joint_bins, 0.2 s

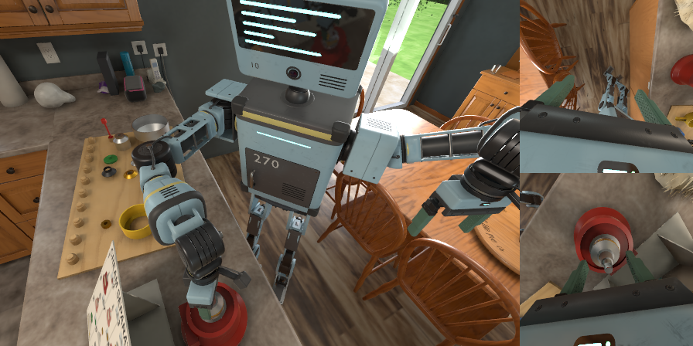R joints 99 10 -84 72 -93 91 -48, 528 -14 173, 7 5 -100, 94 33 8, 68. L joints 17 116 23 115 128 -104 63, 271 403 388, 0 0 -100, 49 -87 0, 110. Torso joints 512. Base. Camera 694 145 797, -68 -24 -69, -39 92 6

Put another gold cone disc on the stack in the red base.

138 126 133 124 135 138 127 157 128 128 128 128 128 128 128 255 128 128 128 128
